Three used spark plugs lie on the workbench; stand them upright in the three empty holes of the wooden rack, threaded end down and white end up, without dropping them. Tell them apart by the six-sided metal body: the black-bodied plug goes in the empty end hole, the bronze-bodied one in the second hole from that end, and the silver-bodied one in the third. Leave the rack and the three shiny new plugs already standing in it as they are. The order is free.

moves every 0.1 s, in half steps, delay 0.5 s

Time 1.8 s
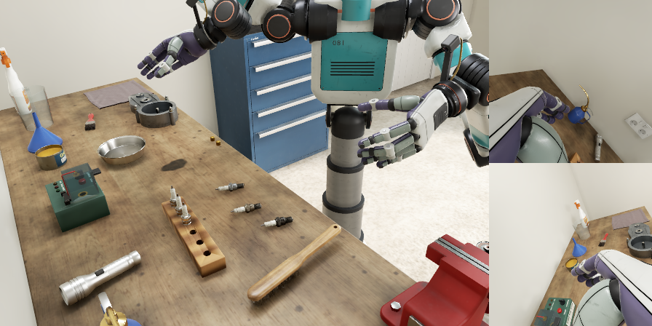C530 R442568479431550448446513583093t515490622i521603619m504605623r487605619l472601598e450511543 L547578408407523528524481595093t515510622i521397619m504395623r487394619l472399598e637621462

hold
R501494502 L500494500
R501480502e505474502 L501478502e510474497
R501462502e509452500 L501462502e517454498
R501450502e507444501 L501450502e516444496
R500450500e508448503 L501450502e512446496
R499454498e507450501 L500454500e512448496
R500464500e503456496 L500466500e512454501
R501480502e500466491 L502480499e511466508
Re501482493 Le507486505
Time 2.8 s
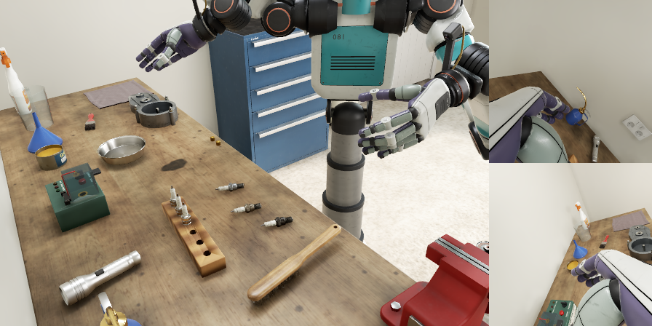C530 R442561479431550448446513583093t515490622i521603619m504605623r487605619l472601598e452502544 L547571408407523528524481595093t515510622i521397619m504395623r487394619l472399598e640612461

hold
hold
hold
Rt504500500i500499500m500499500r500499500l500499500
Rt508515500i500488503m500488501r499500499l500491504
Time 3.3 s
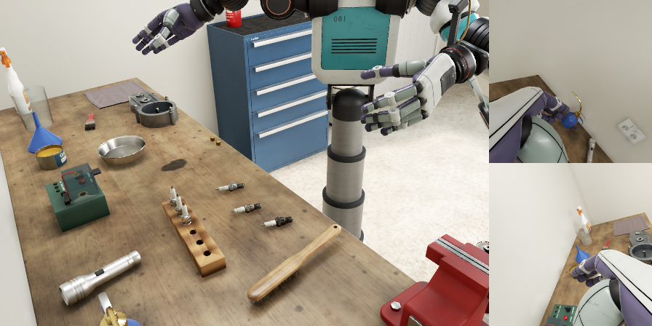C530 R442553479431550448446513583093t515490622i521603619m504605623r487605619l472601598e453492542 L547563408407523528524481595093t515510622i521397619m504395623r487394619l472399598e643602461

Rt505517503i500485504m500484502r499488503l496492504
Rt502525504i501485503m499486502r497484504l495492504
Rt500522502i500485502m499484500r497484503l497486504
Rt500515501i500484501m500484499r498483502l498486504
Rt500506500i499486500m501484498r500484501l499486503
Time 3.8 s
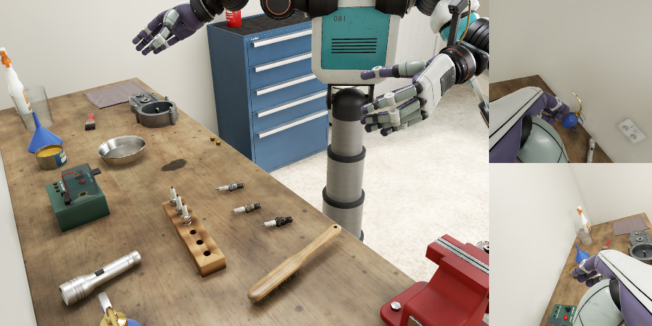C530 R442553479431550448446513583093t518493622i521600620m504602623r487605619l472599599e453492543 L547563408407524528524480595093t515510622i521397619m504395623r487394619l472399598e643602461

Rt500502500i500489500m501484497r501484500l501486501
Rt500502499i500494499m501485495r502484498l503487501
Rt500504499m501485495r502484497l504487500
Rt501508497m500486493r502484496l505488499
Rm500486493r502485495l505488498
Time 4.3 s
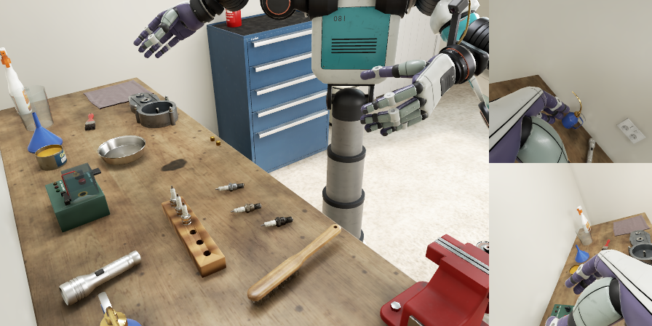C530 R442553479431550448446513583040t521521626i521575624m504576624r484580624l466580606e453492543 L547563408407524528524481595093t515510622i521397619m504395623r487394619l472399598e643602461

Rm500487492r502485494l505488497
R500500500499500498500t500502499m501489492r502488494l504490497
R503506501500500487500m501490492r502488494l504490496e504496516
R504512503501500470500m502491492r502489493l504491496e508490534
R505516502501498454500m500491491r502489492l504491495e512490550
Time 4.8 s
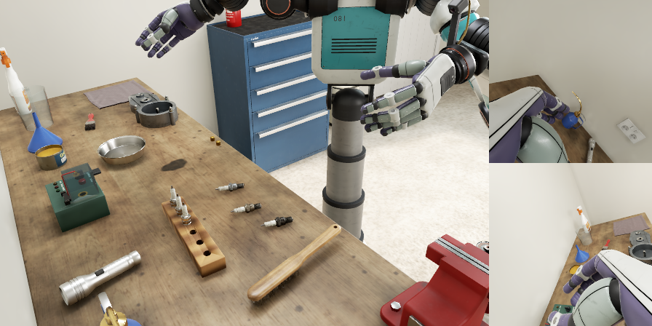C530 R442553479431550448446513583017t522528623i521569623m504553615r487556619l472560606e453492543 L547563408407523528524481595093t515510622i521397619m504395623r487394619l472399598e643602461

R505520502501498445500m500492490r501492493l504491494e496514558
R506524504499500442500m500493491r501494494l504492494e477544557
R504528503500500439500m500496493r500496495l504493494 L498500501
R503530501500498439500m500498494r500497496l503495495
R505530502500498439500m500499495r500498496l503496496
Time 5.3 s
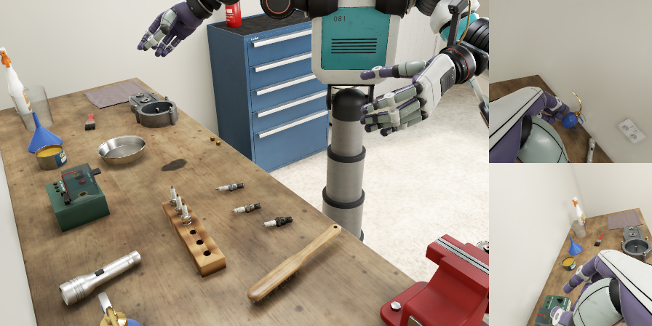C530 R443557479443563448449523583007t522531622i521569623m506537603r490537609l478544600e454491549 L547563408407523528524481595093t515510622i521397619m504395623r487394619l472399598e643602461

R506530504499500440500m500500496r500498496l503497496
R506530504497504441500r500499496l503498496
R505532502495508442500m500500499r500499496
R506534504491510442500r500499496l502499497
R507534505489512443500r501499496l502499497
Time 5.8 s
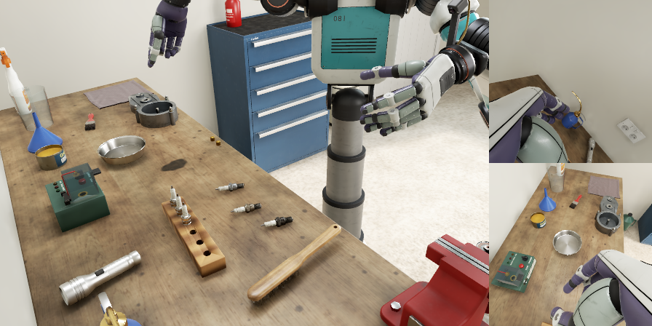C530 R445564480482583447467545583004t522530622i521569623m506530592r491530602l480534593e449503560 L547563408407523528524480595093t515510622i521397619m504395623r487394619l472399598e643602461

R507534505487516444500r501499496l503499497
R507536505487518444500r500499496l503499497
R509538504488518446500r500499496l503499497
R510538506488518446500r500499496l502500497
R512538505488520446500r500499496l502500497
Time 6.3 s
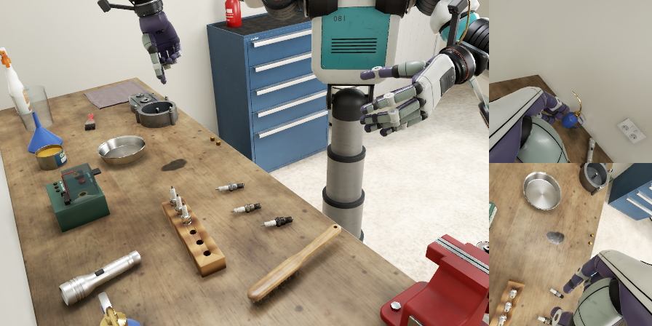C530 R449574480528575440506561579004t522530622i521569623m506530589r491527595l481531588e444519568 L547563408407524528524480595093t515510622i521397619m504395623r487394619l472399598e643602461

R513538504489524447500r500499496l502500497
R513538504490530449500r500499496l502499496
R516536505492534450500r500500496l503500496
R517536507494536454500r500500496l503500496
R519536506494538454500r500500496l502500496
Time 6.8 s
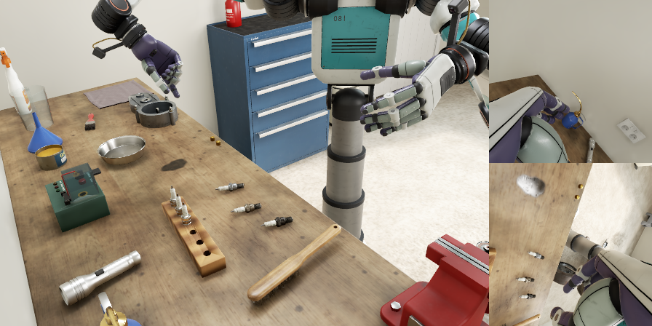C530 R452583481549545425551555566004t522530622i521569623m506530589r492526589l482530583e444523571 L547563408407524528524481595093t515510622i521397619m504395623r487394619l472399598e643602461

R518536504494540454500r499500496l502500496
R518536504495540455500r499500496l502500496
R518536504499540458500r499500496
R520534503503542458500
R521534502508544458500
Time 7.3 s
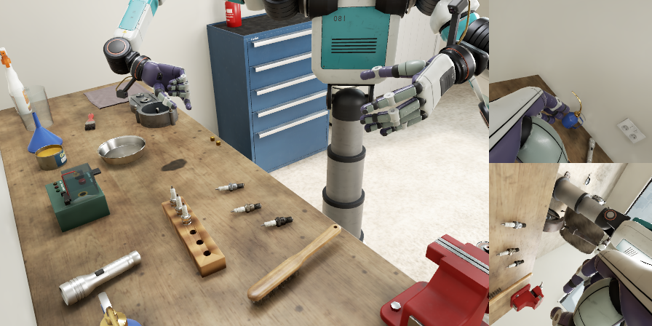C530 R456593481536518408588526540004t522530622i521569623m506530589r492526583l482529578e444527573 L547563408407524528524481595093t515510622i521397619m504395623r487394619l472399598e643602461

R521532502514544461500
R520530503517544462500
R519530502519544463500
R520532499520542465500
R520530499522542464500
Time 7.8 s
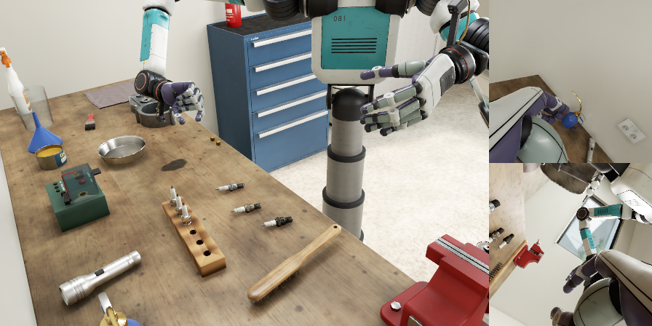C530 R460602482502511401599486501004t522530622i521569623m506530589r492525579l482528574e443532573 L547563408407524528524480595093t515510622i521397619m504395623r487394619l472399598e643602461

R518530500526540464500
R516530501531536464500
R515530499533534463500
R513530495537530463500
R513532495541524461500
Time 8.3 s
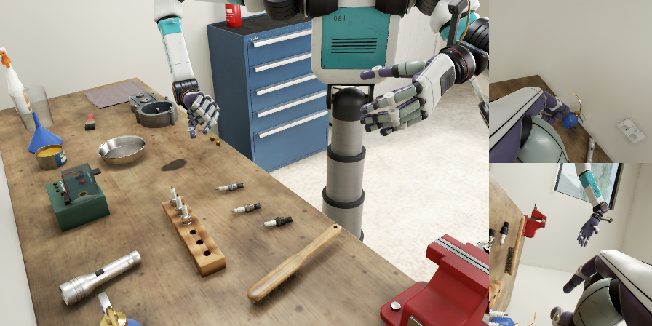C530 R464612482470533410580458458004t522530622i521569623m506530589r492525578l482528574e443535573 L547563408407524528524480595093t515510622i521397619m504395623r487394619l472399598e643602461

R512532496541522461500
R510530497542520463500
R510530497543518460500
R513530498542514458500
R513530498542508458500
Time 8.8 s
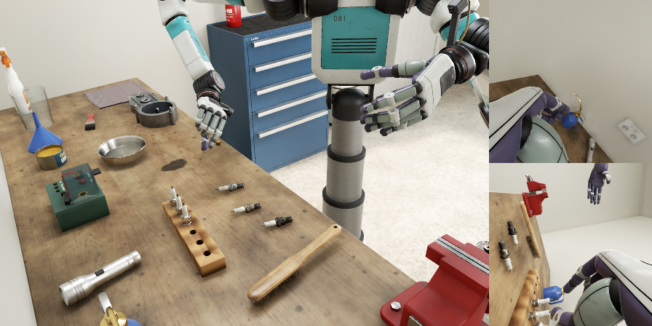C530 R468622482466571438547456423004t522530622i521569623m506530589r492525578l482528574e443535573 L547563408407524528524481595093t515510622i521397619m504395623r487394619l472399598e643602461

R510528497539504458500
R508520498529502465500
R508512498519500477500
R506510499515500481500
R504510498513500482500
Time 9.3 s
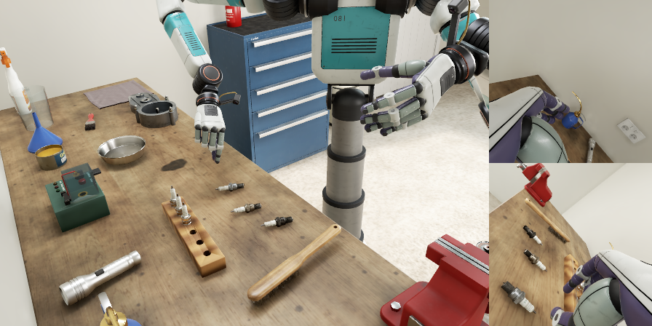C530 R472632483492597476522478405004t522530622i521569623m506530589r492525578l482528574e441535569 L547563408407524528524481595093t515510622i521397619m504395623r487394619l472399598e643602461

R504510498513498482500
R506510499515498481500
R506510499517498480500
R504506498511498486500
hold
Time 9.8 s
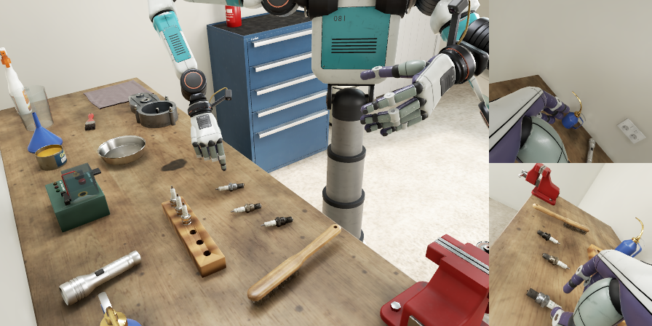C530 R475636483516599495519492402004t522530622i521569623m506530589r492525578l482528574e439531558 L547563408407524528524481595093t515510622i521397619m504395623r487394619l472399598e643602461

hold
hold
hold
R502500504
R500506496
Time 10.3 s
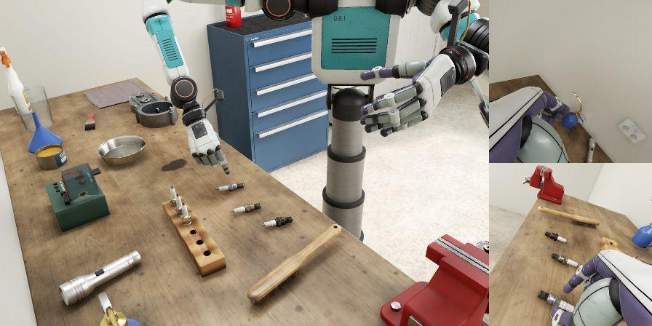C530 R477638482530595506520500402004t522530622i521569623m506530589r492525578l482528574e438531551 L547563408407524528524480595093t515510622i521397619m504395623r487394619l472399598e643602461

R498518483
R496528479500498500500
R494532480500496500500 L499498503
R494534480e495540487 Le497500499
R496536488e497542499 Le497500499
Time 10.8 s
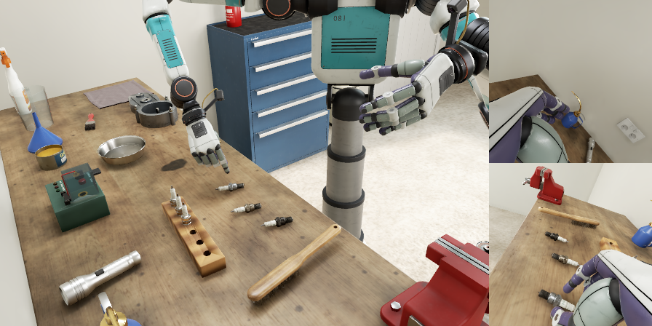C530 R476639483529595506520500402004t522530622i521569623m506530589r492525578l482528574e438531551 L547563408407524528524481595093t515510622i521397619m504395623r487394619l472399598e643602461

R498532496498500501500e499538503 Le502500499
R500526500e500528500 L499498503e502500499
R500520500e503520501
Re501510502
hold
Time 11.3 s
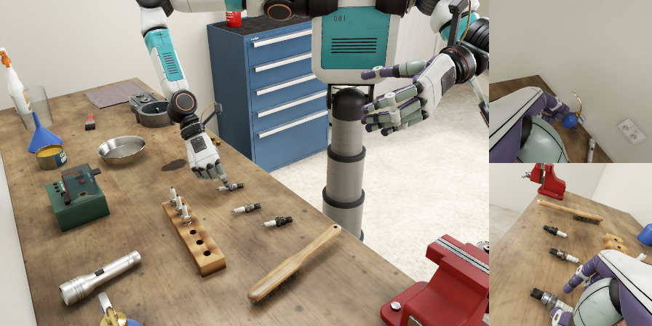C530 R475648477529595507522500403004t522530622i521569623m506530589r492525578l482528574e436541547 L547563408407524528524480595093t515510622i521397619m504395623r487394619l472399598e643602461

R501502502t498501501
Rt497501501
Rt500500501i500494500
Rt501506500i501494500
Rt500516499i501494500
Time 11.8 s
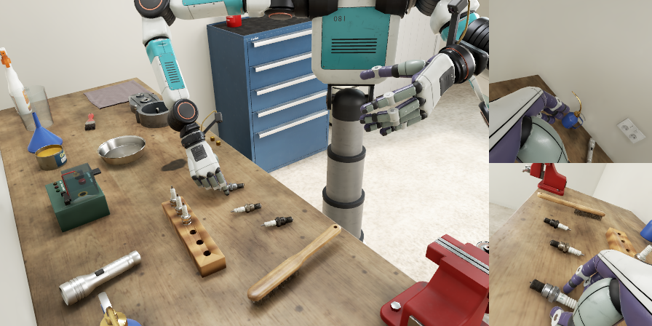C530 R475651477529595507523500403004t523530622i521569623m506530589r492525578l482528574e436545546 L547563408407524528524481595093t515510622i521397619m504395623r487394619l472399598e643602461

Rt498517499i500491499
Rt496514498i499490498 L500500500
Ri498487496
Rt495508498
R499504503i499489497
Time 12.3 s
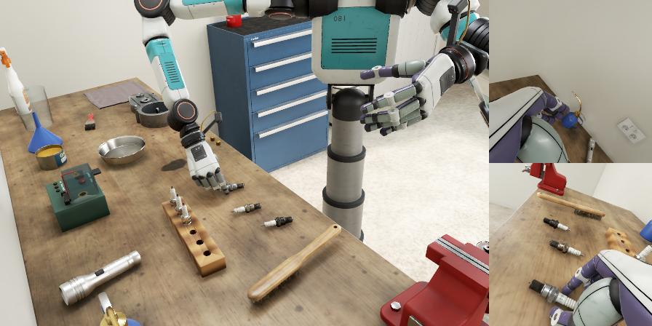C530 R475651477529595507523500403000t524533623i522563623m506530589r492525578l482528574e436545546 L547563408407524528524481595093t515510622i521397619m504395623r487394619l472399598e643602461

Rt495509497
Rt494509497
hold
Ri500491497
hold
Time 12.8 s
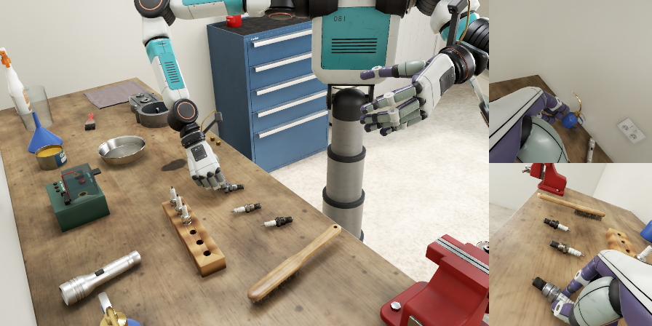C530 R475651477529595507523500403000t524538624i521559622m506530589r492525578l482528574e436545546 L547563408407523528524481595093t515510622i521397619m504395623r487394619l472399598e643602461

Rt499497500i499506501
R499504503t500489500
Rt501486499i497506500 L499500498
Rt501484500i498506501
R501502506t499479500i500506500 L499498503
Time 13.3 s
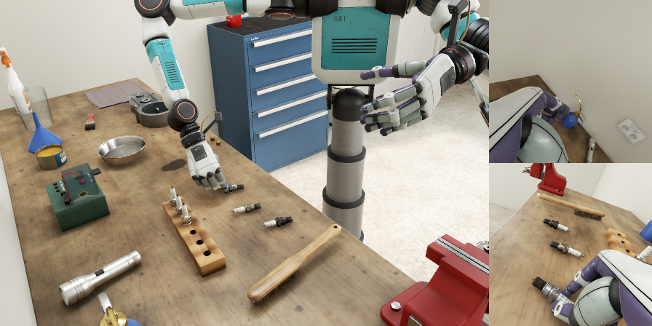C530 R476651477529595507523500403000t524538624i521559622m506530589r492525578l482528574e436545546 L547563408407523528524481595093t515510622i521397619m504395623r487394619l472399598e643602461

Rt497482501i503506500 L499498503
Rt496493502i504506501
Rt495503502i504505500
Rt493504502i501505500
Rt491504501i499502500
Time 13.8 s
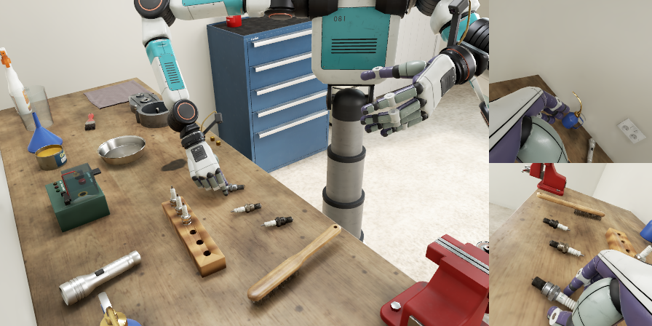C530 R475652477529596506522500403009t526524622i519567623m506530589r492525578l482528574e436545546 L547563408407523528524481595093t515510622i521397619m504395623r487394619l472399598e643602461

R499504503t490504501i498500500
Rt488504500
Rt487504500i499498500
R499506503498502501500t486505499i500499500
R498506501496508502500
